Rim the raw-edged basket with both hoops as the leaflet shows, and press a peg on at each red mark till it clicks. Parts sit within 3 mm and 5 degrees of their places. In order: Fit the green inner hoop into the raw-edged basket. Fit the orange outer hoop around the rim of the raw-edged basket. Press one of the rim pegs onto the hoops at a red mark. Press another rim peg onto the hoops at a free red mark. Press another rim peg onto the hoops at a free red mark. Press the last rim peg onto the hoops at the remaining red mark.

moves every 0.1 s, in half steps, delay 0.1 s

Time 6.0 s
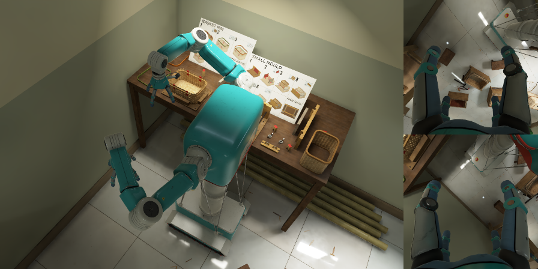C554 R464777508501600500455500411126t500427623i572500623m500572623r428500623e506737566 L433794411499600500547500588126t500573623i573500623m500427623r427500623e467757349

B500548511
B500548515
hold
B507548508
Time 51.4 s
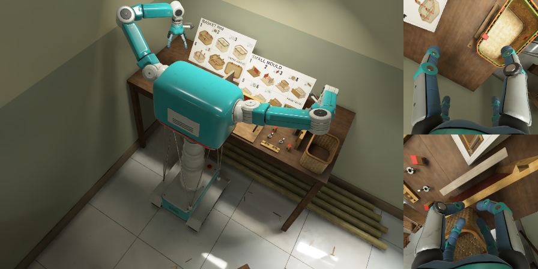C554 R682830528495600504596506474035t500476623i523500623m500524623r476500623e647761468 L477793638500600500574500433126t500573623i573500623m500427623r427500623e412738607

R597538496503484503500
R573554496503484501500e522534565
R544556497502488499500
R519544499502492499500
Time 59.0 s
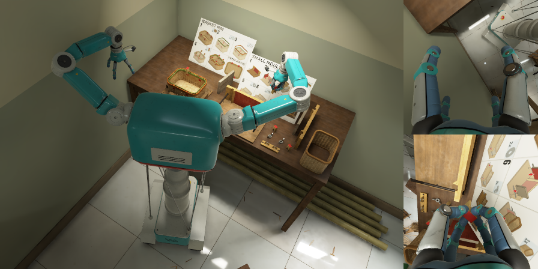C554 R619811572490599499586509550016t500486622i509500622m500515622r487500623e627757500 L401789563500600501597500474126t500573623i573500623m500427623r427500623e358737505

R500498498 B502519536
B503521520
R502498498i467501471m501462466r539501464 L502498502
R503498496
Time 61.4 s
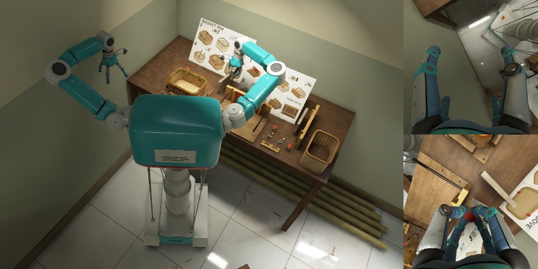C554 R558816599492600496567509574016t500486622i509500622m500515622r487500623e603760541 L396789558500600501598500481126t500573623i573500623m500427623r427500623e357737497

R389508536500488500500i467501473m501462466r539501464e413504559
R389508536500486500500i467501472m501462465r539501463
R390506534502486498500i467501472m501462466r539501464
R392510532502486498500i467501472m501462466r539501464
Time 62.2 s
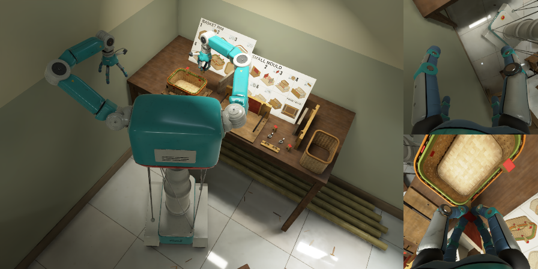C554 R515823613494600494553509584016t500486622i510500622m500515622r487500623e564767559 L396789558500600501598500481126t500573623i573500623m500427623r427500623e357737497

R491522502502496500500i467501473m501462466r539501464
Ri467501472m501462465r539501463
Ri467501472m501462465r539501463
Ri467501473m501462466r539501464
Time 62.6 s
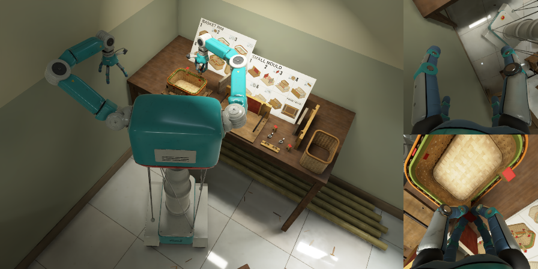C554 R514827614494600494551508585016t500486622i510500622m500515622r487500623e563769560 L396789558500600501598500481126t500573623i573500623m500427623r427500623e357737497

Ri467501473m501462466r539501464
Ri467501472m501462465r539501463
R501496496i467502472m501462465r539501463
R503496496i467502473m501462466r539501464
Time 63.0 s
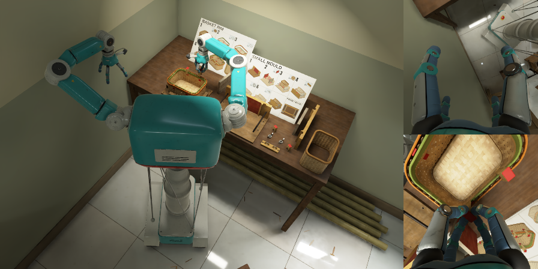C554 R514827614494600494552508585016t500486622i510500622m500515622r487500623e563769560 L396789558500600500598500481126t500573623i573500623m500427623r427500623e357737497

Ri467502473m502462466r539501464 L502496498
Ri467502473m502462466r539501463
Ri467502473m502462466r539501463 L500498500
Ri467502473m502462466r539501463
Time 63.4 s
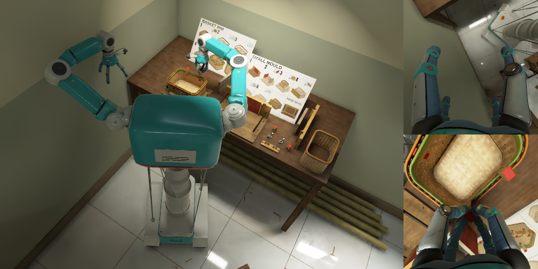C554 R514827613493600494552508585016t500486622i510500622m500515622r487500623e563769560 L396789558500600501598500481126t500573623i573500623m500427623r427500623e357737497

R498500498500500498500i467502473m502462465r539501463
R498504500502498492500i467502473m502462465r539501463
R498506500504496491500i467502473m502462465r539501463
R498508500504496489500i468502473m502462465r539501463
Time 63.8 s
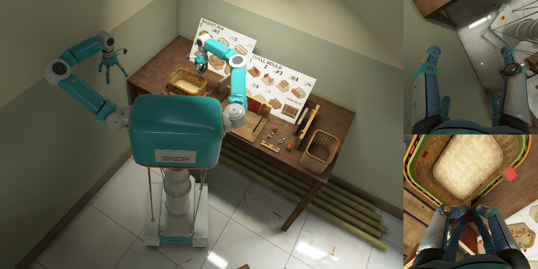C554 R514828614498600495551505586016t500486622i510500622m500515622r487500623e561769560 L396789558500600500598500481126t500573623i573500623m500427623r427500623e357737497

R498510498502496492500i468502473m502462465r539501463
R498508498501498496500i468502473m502462465r539501463e492496498
R500508498i468502473m502462465r539501463
R500508500i468502473m502462465r539501463
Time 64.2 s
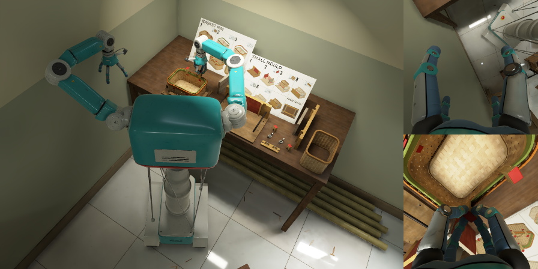C554 R514830614502600496549502587016t500486622i510500622m500515622r487500623e559769560 L396789558500600500598500481126t500573623i573500623m500427623r427500623e357737497

R500510498i468502473m502462465r539501463
R500510498i468502473m502462465r539501463
R502508498i468502473m502462465r539501463
R500508498i468502473m502462465r539501463
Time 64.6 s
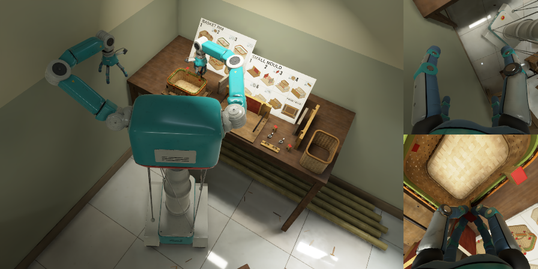C554 R514833614502600496549502587016t500486622i510500622m500515622r487500623e559770560 L396789558500600501598500481126t500573623i573500623m500427623r427500623e357737497

R500508498i468502473m502462465r539501463
R500510498i468502473m502462465r539501463
R500510498i468502473m502462465r539501463
R498508498t501527481i468502474m502462465r539501463
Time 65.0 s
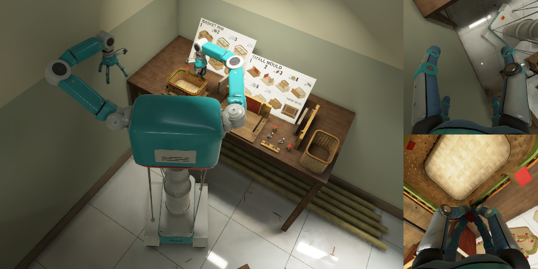C554 R514835614502600496549502587016t500486622i510500622m500515622r487500623e560771560 L396789558500600501598500481126t500573623i573500623m500427623r427500623e357737497

R498512498t501529477i464502468m502459459r541501457
R500516498t501532473i461501461m501457452r543501450
R500520498t501534469i459501454m501456446r544501444
R500522498t501534469i459501454m501456446r544501444
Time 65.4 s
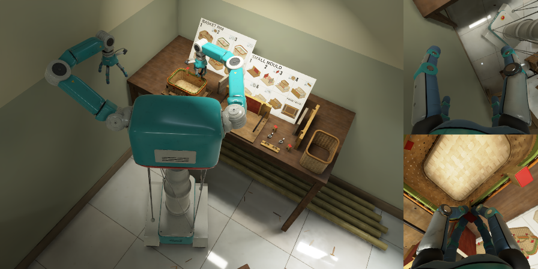C554 R514836614501600497549502587015t500486621i509500622m500514622r487500622e560772560 L396789558500600501598500481126t500573623i573500623m500427623r427500623e357737497

R500498502500500500500i458500447m500456450r544500448
R500498500
hold
hold
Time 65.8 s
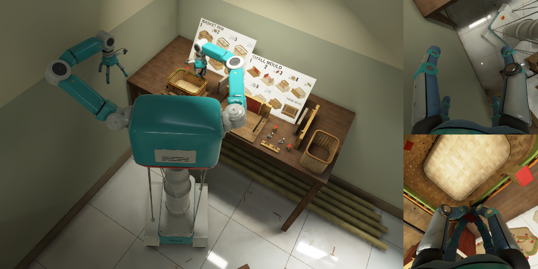C554 R514836614501600497549502587015t500486621i509500622m500514622r487500622e560772560 L396789558500600500598500481126t500573623i573500623m500427623r427500623e357737497

hold
hold
Rt500533471i459500450m500457453r543500451
R500496498t500518489i474500481m500473482r527500481
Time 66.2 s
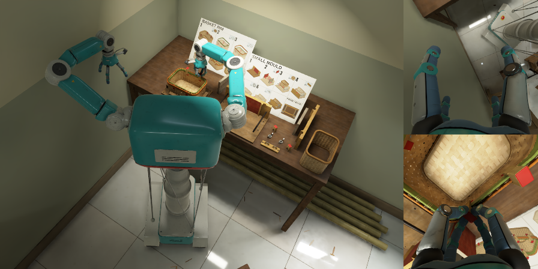C554 R514836614501600497549502587015t500486621i509500622m500514622r487500622e560772560 L396789558500600501598500481126t500573623i573500623m500427623r427500623e357737497

Rt500499500i499500500m500499500r501500500
R500496498t500498500i501500500m500501500r499500500
R500494498t500498500i502500500m500502500r498500500
R498492498t500497500i503500499m500502499r498500499
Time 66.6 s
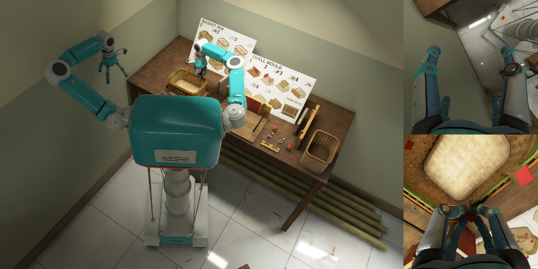C554 R514835614501600497549502587021t500484622i511500623m500517623r485500623e560772560 L396789558500600501598500481126t500573623i573500623m500427623r427500623e357737497

R500484498t500493500i511500499m500505499r493500499
R505464495500496500500t500493501i512500500m500506500r492500500
R514448489500492500500t500497501i509500501r494500501
R545456470500486500500t500499501
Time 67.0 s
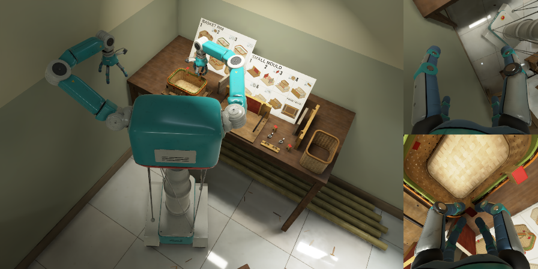C554 R515830613502600497548502588032t500477622i521500622m500522622r478500622e561770560 L396789558500600500598500481126t500573623i573500623m500427623r427500623e357737497

R577474450500482500500m500501501
R596490437500478500500e619472466
R601498432500476500500
R599500430500476500500
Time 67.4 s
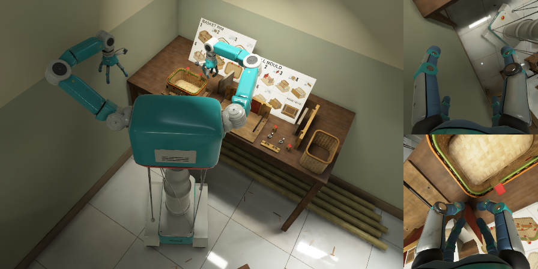C554 R531826603502600498535501594034t500477623i523500623m500524623r477500623e580764555 L396789558500600500598500481126t500573623i573500623m500427623r427500623e357737497

R604502428498476502500
R604502428498476502500
R602504428500478500500e592490424
R599502430500478500500e583486416
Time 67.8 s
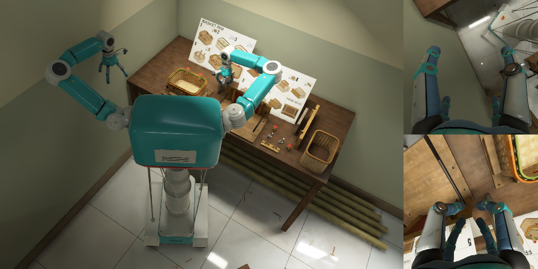C554 R556827585501600499516501599034t500477623i523500623m500524623r477500623e608761538 L396789558500600500598500481126t500573623i573500623m500427623r427500623e357737497

R600502428498476500500
R600502428498476500500
R601502430500476500500
R602502428500478500500
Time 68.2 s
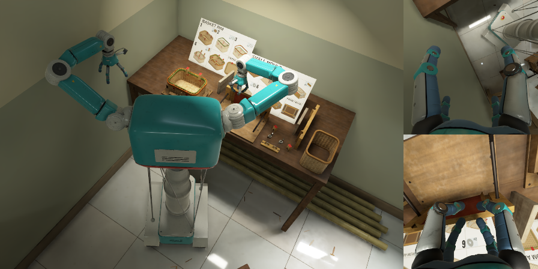C554 R577828570501600499498501600034t500477623i523500623m500524623r477500623e623760517 L396789558500600500598500481126t500573623i573500623m500427623r427500623e357737497

R600502426500478500500
R598502425500476500500
R600502426500476500500
R600502426500476500500
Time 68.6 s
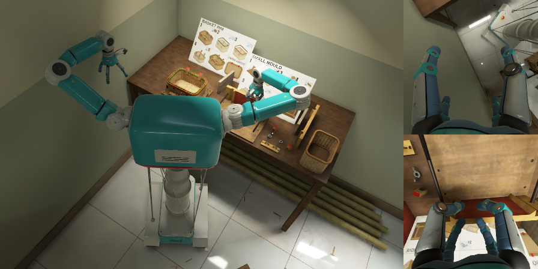C554 R596829556501600499483501599034t500477623i523500623m500524623r477500623e629759498 L396789558500600500598500481126t500573623i573500623m500427623r427500623e357737497

R598502425498476500500
R598504425498476500500
R596510427500476500500e489494408
R584530435500478500500e489500431
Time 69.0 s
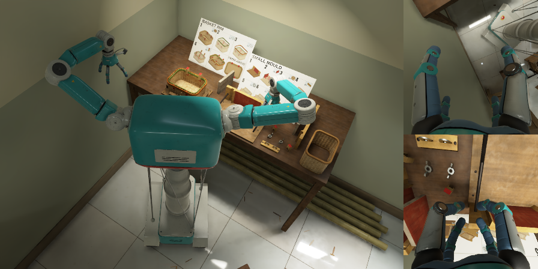C554 R617830540501600499466501594034t500477623i523500623m500524623r477500623e630756474 L396789558500600500598500481126t500573623i573500623m500427623r427500623e357737497

R565548447500480500500
R539554469498484500500
R519548485500488500500
R505528495500492500500
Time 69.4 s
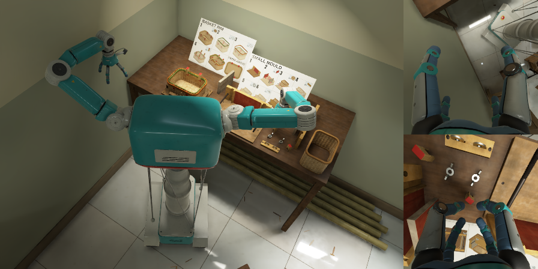C554 R629841531500600499454501589034t500477623i523500623m500524623r477500623e628756465 L396789558500600501598500481126t500573623i573500623m500427623r427500623e357737497

R500508498
hold
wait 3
R500498502
hold
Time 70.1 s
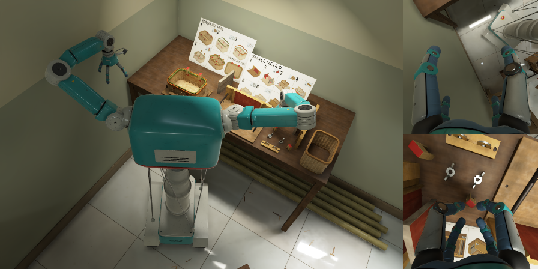C554 R629843530500600499452501588034t500477623i523500623m500524623r477500623e628756466 L396789558500600501598500481126t500573623i573500623m500427623r427500623e357737497

hold
hold
R500516502500502500500
R499534504
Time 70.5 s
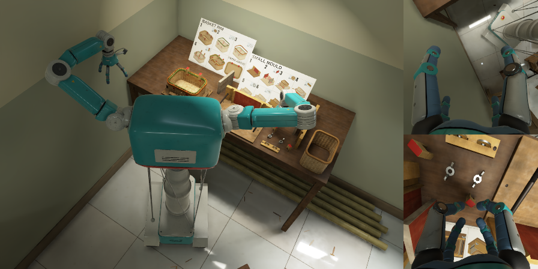C554 R629843531500600500452501588034t500477623i523500623m500524623r477500623e629756467 L396789558500600501598500481126t500573623i573500623m500427623r427500623e357737497

R501546506502502500500
R501548504502502500500
R500542500
R500530500t500504500i497500500m500495500r504500500
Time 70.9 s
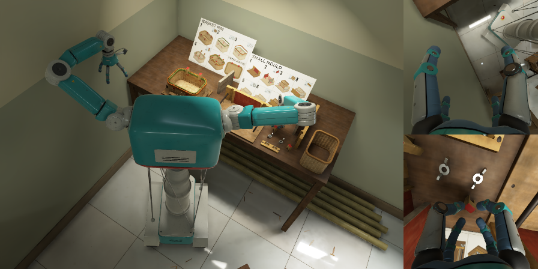C554 R629852532500600500453500588034t500477623i523500623m500524623r477500623e630757472 L396789558500600501598500481126t500573623i573500623m500427623r427500623e357737497

R500516500t500505500i496500500r505500500
R500506500t500505500i496500500m500494500r505500500
Rt500505500i496500500m500494500r505500500
Rt500505500i496500500m500494500r505500500
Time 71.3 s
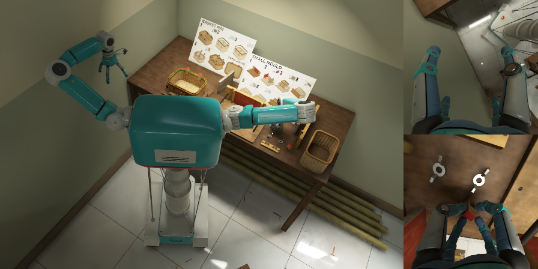C554 R629857532500600500453500588024t500482623i520500623m500518623r481500623e631758475 L396789558500600501598500481126t500573623i573500623m500427623r427500623e357737497

Rt500505500i495500500m500494500r505500500
Rt500499500i495500500m500499499r506500500
Rt500499499i495500500r506500500
Ri495500500r501500499
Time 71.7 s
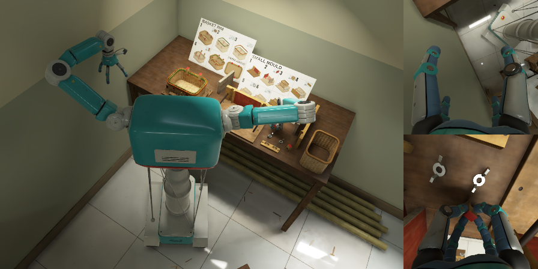C554 R629857532500600500453500588021t500483624i515500623m500517624r486500624e630758475 L396789558500600501598500481126t500573623i573500623m500427623r427500623e357737497

Rt500502499i499500500m500498499r502500499
Rt500517491i478500486m500476486r524500484
Rt500528482i465500469m500462470r538500468
Rt500528479i463500465m500461466r539500464
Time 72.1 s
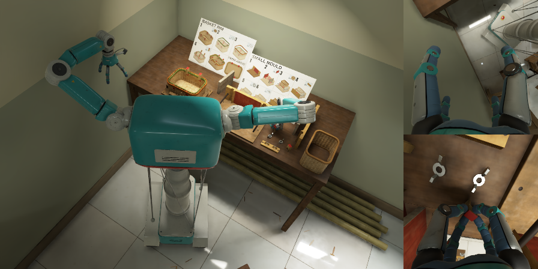C554 R629857532500600500453500588017t500485622i512500623m500515623r488500623e631758475 L396789558500600501598500481126t500573623i573500623m500427623r427500623e357737497

Rt500528480i464500467m500462467r538500465
Rt500527480
R500494498
R500480498
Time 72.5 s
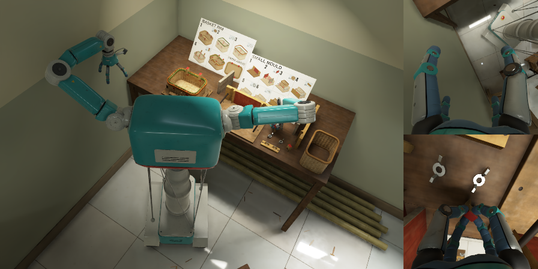C554 R629857532500600500453500588016t500485622i512500622m500514622r489500623e631758475 L396789558500600501598500481126t500573623i573500623m500427623r427500623e357737497

R498460500
R498434500
R498414500
R493398505500506500500e492496458
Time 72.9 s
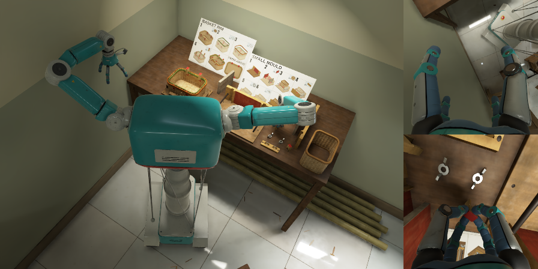C554 R629849532500600500453500588016t500485622i512500622m500514622r489500623e629757470 L396789558500600501598500481126t500573623i573500623m500427623r427500623e357737497

R479394514500512500500
R451416533500516502500t500530477i462500462m500459461r540500459
R425448553500518502500t500533472i459500455m500457454r542500452
R408472566500520500500t500532473i459500456m500457455r542500453
